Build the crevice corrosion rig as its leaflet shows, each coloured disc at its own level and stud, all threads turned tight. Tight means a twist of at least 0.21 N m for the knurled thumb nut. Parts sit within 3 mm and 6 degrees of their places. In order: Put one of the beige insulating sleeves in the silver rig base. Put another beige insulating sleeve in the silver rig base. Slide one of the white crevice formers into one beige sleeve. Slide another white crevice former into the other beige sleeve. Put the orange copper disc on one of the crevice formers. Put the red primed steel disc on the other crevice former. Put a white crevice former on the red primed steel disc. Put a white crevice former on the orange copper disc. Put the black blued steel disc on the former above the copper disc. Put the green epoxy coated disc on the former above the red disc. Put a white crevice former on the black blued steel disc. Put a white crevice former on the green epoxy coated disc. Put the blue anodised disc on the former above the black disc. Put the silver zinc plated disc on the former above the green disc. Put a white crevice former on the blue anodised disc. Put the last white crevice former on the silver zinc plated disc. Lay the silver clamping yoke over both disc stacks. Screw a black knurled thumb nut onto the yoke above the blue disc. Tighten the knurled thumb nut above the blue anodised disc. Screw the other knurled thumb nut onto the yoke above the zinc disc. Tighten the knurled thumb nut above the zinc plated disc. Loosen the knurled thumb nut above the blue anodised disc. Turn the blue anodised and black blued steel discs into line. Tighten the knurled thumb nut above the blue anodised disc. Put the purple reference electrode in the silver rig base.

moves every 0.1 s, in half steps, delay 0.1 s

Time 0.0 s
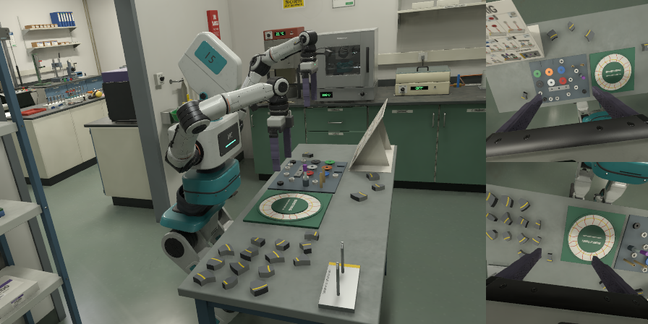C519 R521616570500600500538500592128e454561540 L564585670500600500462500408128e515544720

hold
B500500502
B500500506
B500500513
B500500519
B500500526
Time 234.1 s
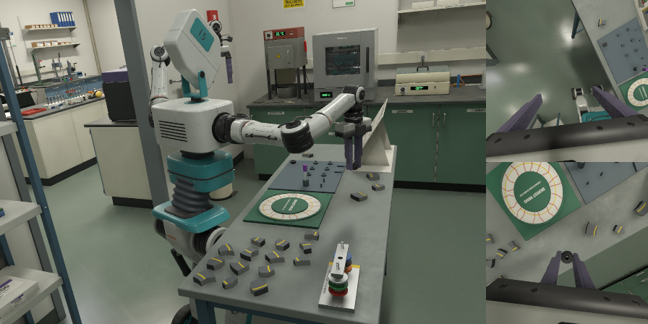C519 R586630577500600501588500548029e529582532 L464564749500600500572500431128e400523721

R494504372498490499500
R483506372498488499500
R472506373498488499500
R465508375498490499500e436496477
R456510378498490499500e437502480
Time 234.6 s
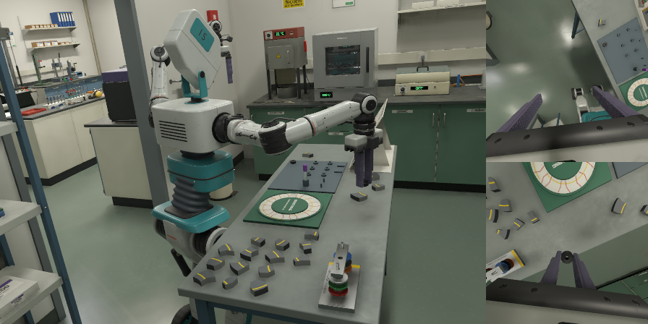C519 R583632541500600501583499556029e511578523 L465564749500600500572500431128e400523721

R451510381497490501500e444504484
R444512383497490501500e441504487
R438516387500490500500e447506489
R434518392500490500500e448508491
R432518398497490501500e456506494
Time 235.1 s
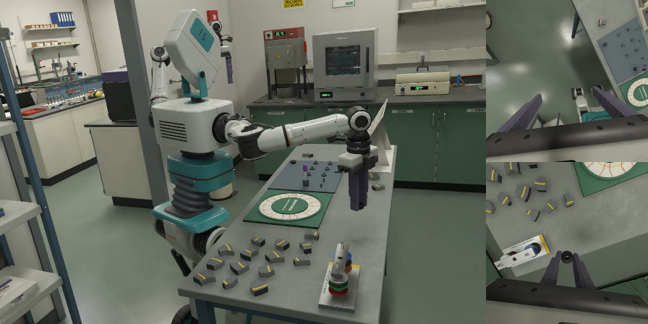C519 R568635508500600501577499564029e495580518 L465564749500600500572500431128e400523721

R439520411497492501500
R448522428
R464520450
R476518469
R488512486
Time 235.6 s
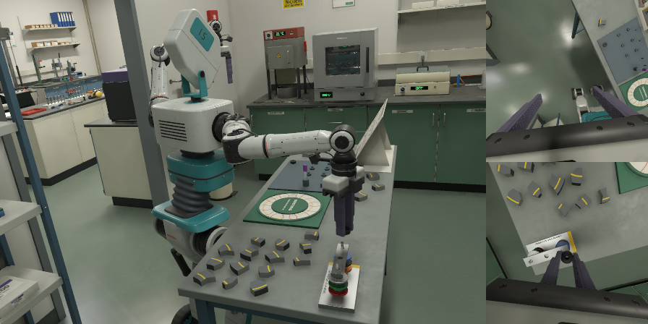C519 R553641486500600501573499568029e485582517 L464564749500600500572500431128e399522721

R497506495
hold
hold
hold
R499502502500488500500
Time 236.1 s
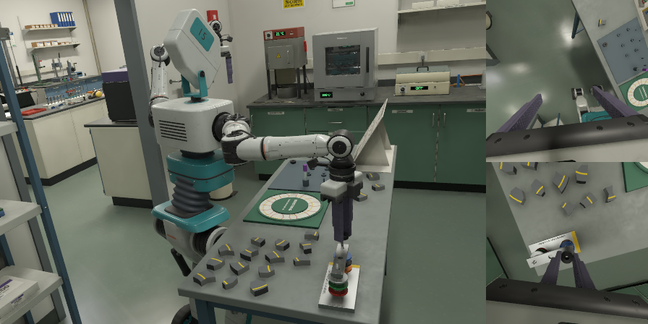C519 R552643484500600500573500568029e485582517 L465564749500600500572500431128e399522721

R499506502500480500500
R500510500500478500500
R500512500500482500500
R500518500501490498500
R500522500e496520499
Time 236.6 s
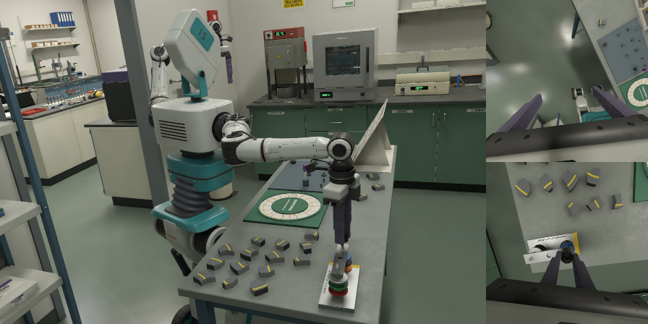C519 R551645484500600500561500579029e484583517 L464564749500600500572500431128e399522721

R502524501500498500500
R504516499
R504504501
hold
hold
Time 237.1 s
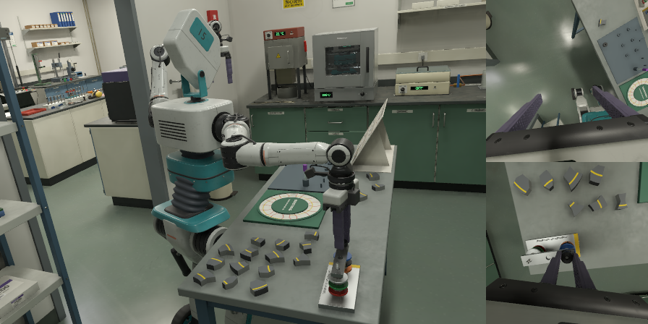C519 R551649484500600500561500580029e484586517 L464564749500600500572500431128e399522721

R504502501498548499500
R504502501499598497500
R504502501501614498500e503502499
R504502501500614500500
R504502501501614498500
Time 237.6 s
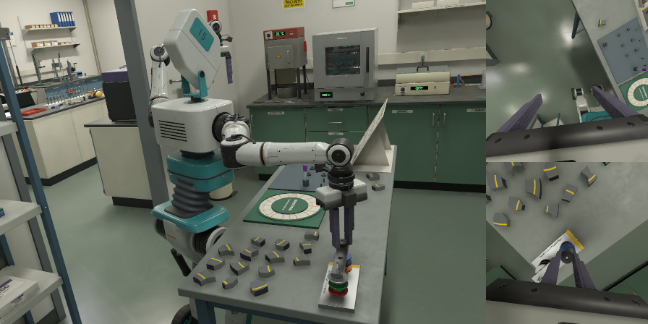C519 R551649484500600500599501513029e484585517 L464564749500600500572500431128e399523721

R504502501501614498500e503506499
R504502501500614500500
R504502501501616498500
R504502501499616497500e498502499
R504502501498614499500
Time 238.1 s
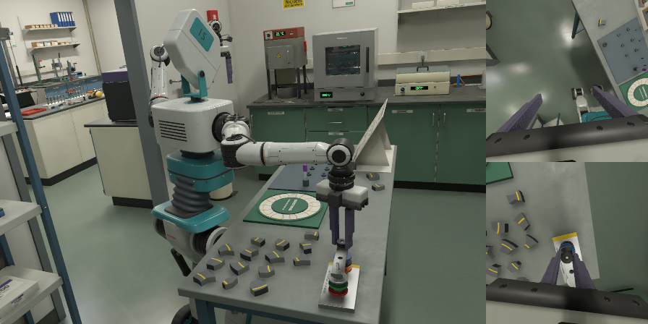C519 R551649484499600500566500425029e484585517 L464564749500600500572500431128e399522721

R504502501500614500500
R504502501499616497500e498504499
R504502501499616497500
R504502501500614500500
R504502501500614500500e504500499
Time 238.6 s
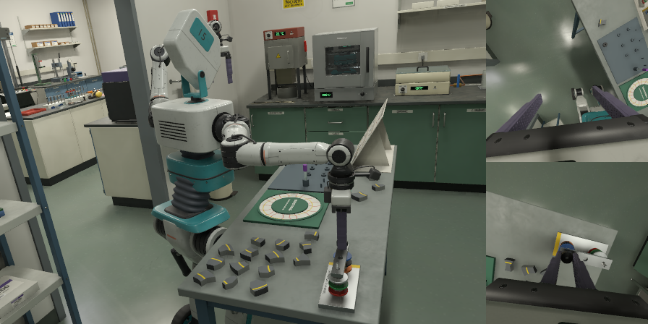C519 R551649484499600500464500407029e484585517 L464564749500600500572500431128e400523721

R504502501498616499500
R504502501498616499500
R504502501498614499500e500500500
R504502501500614500500
R504502501500614500500e497504501
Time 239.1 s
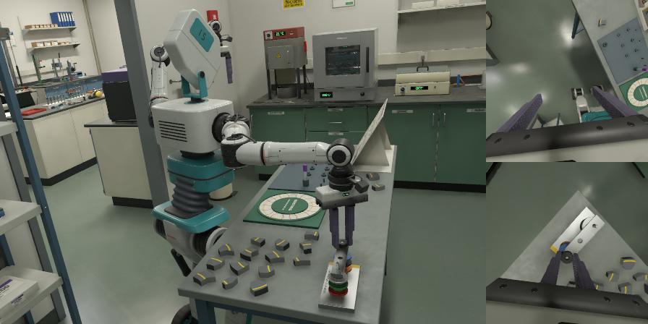C519 R551649484499600500400499499029e484584517 L464564749500600500572500431128e400523721

R504502501500616500500
R504502501500616500500
R504502501499614497500e501502498
R504502501501614498500
R504502501500616500500
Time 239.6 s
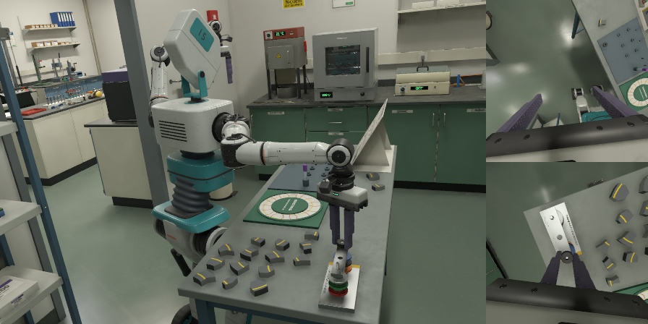C519 R551649484500600500452500588029e484584517 L464564749500600500572500431128e400523721

R504504501500610500510e497502501
R504502501501578498500
R504502501500544500500
R504502501500520500500
hold
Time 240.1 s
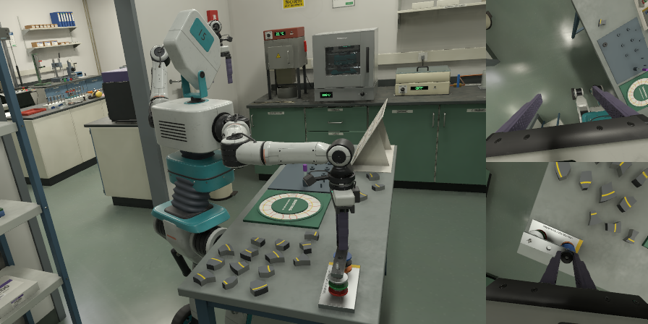C519 R552649485500600500512500599039e484584517 L464564749500600500572500431128e400523721

hold
hold
hold
hold
R500500500500452500500
R500500500500404500500e500504500
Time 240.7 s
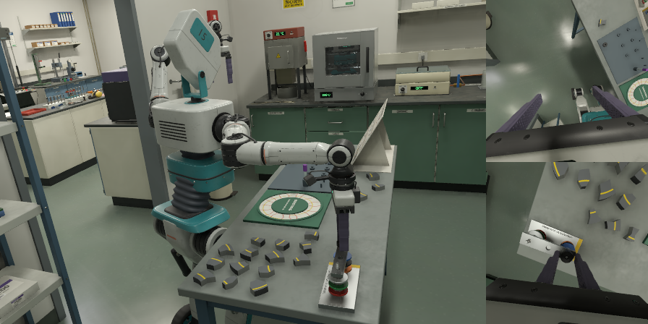C519 R552649485500600501513499599039e484584517 L465564749500600500572500431128e400523721

R500500500500388500500
R500500500500386500500
R500500500500386500500e500506500
R500500500501388498500
R502502501501388498500
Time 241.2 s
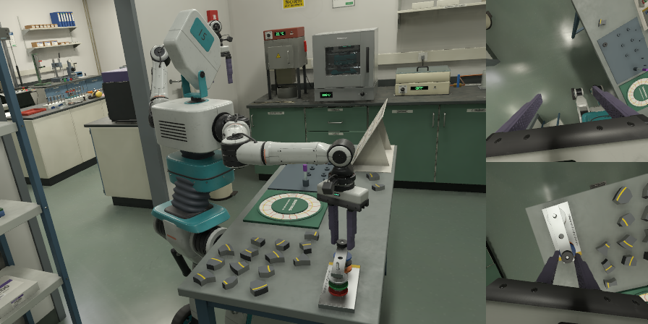C519 R551649485500600501423499563039e484585517 L465564749500600500572500431128e400523721

R499500497500386500500e497500501
R500500500500386500500
R500500500500386500500
R500500500500386500500e497504501
R500500500500388500500
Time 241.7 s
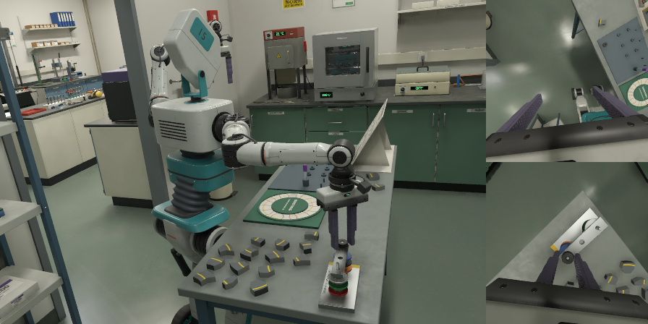C519 R551649484500600501408500461039e485584517 L465564749500600500572500431128e399522721

R500500500500388500500
R500500500500386500500e500502500
R500500500501386498500
R500500500501386498500
R500500500500388500500e500500500
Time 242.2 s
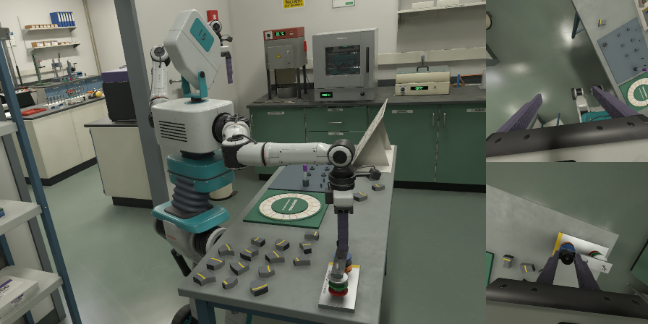C519 R552649485500600500492500400039e484585517 L465564749500600500572500431128e400523721

R500500500500388500500
R500500500500386500500e503502499
R500500500500386500500
R502500501500386500500e500506500
R500500500500386500500
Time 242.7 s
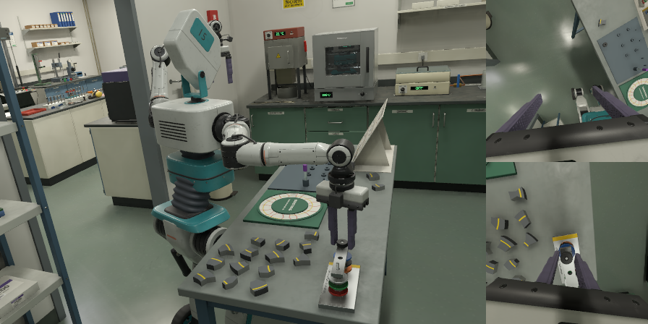C519 R552649485500600500590500456039e484586517 L465564749500600500572500431128e400523721

R500500500500388500500
R498500499499388502500e497500501
R500500500500386500500
R502500501500392500480
R500500500500424500500e500502500
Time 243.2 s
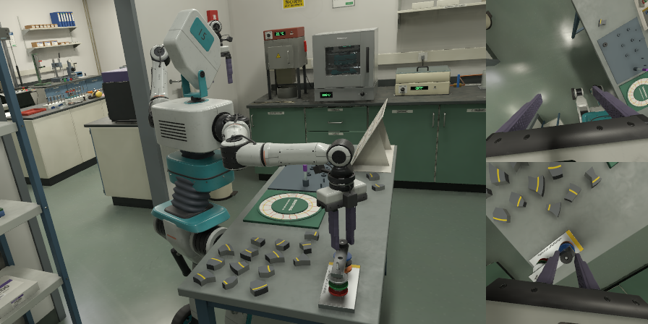C519 R552649485500600500581500558039e484585517 L465564749500600500572500431128e399522721

R500500500500458500500
R501500498500482500500
R504500501500494500500
hold
hold
